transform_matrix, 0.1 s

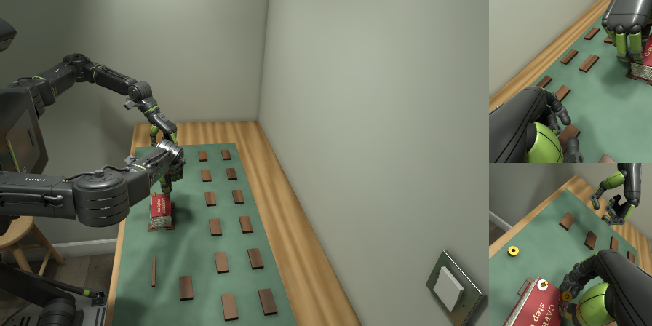R 448 44 898, 0 -1 -100, -1 100 -1, 8, tips 15 34 124, 24 58 126, 6 57 125, -10 43 56, -22 42 51. L 440 250 924, -9 -19 -98, -89 45 0, 9, tips 18 -30 107, 18 -64 108, 7 -43 74, -10 -40 66, -21 -39 59. Base. Camera 482 -882 1587, 19 82 -53, 98 -19 6
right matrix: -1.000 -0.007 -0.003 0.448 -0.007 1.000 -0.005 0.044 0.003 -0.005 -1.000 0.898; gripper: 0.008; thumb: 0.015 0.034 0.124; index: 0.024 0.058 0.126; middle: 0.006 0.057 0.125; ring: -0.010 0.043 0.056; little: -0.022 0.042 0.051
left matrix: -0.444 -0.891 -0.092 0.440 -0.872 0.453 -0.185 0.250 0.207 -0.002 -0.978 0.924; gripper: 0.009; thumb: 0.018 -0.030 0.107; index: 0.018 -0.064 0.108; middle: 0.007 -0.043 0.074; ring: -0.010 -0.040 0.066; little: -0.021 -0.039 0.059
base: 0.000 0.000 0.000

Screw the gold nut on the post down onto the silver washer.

right matrix: -0.965 0.260 -0.005 0.448 0.260 0.965 -0.005 0.044 0.003 -0.006 -1.000 0.897; gripper: 0.000; thumb: 0.017 0.048 0.120; index: 0.023 0.051 0.123; middle: 0.006 0.052 0.123
left matrix: -0.443 -0.892 -0.093 0.439 -0.872 0.453 -0.186 0.251 0.208 -0.001 -0.978 0.924; little: -0.021 -0.040 0.059
